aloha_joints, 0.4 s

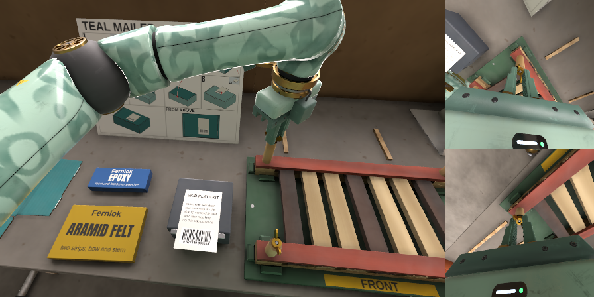R joints 84 116 -78 132 123 -98 75, 267 -485 935, 1 -1 -100, 48 88 0, 13. L joints 98 -3 -80 79 129 -125 -13, 467 -77 967, 0 2 -100, 67 -75 -1, 13. Torso joints 264. Base. Head 5 52. Camera 172 6 1291, 61 5 -79, 9 -100 0
[1.710, -0.050, -1.403, 1.386, 2.247, -2.173, -0.229, 0.12, 1.463, 2.026, -1.368, 2.298, 2.138, -1.715, 1.302, 0.12, 0.264, 0.000, 0.000, 0.000, 0.087, 0.908]

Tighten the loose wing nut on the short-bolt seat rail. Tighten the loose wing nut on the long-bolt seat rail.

[1.575, -0.075, -1.235, 1.391, 2.220, -2.397, -1.031, 0.42, 1.321, 2.039, -1.281, 2.297, 2.133, -1.624, 2.173, 0.42, 0.265, 0.000, 0.000, 0.000, 0.087, 0.908]
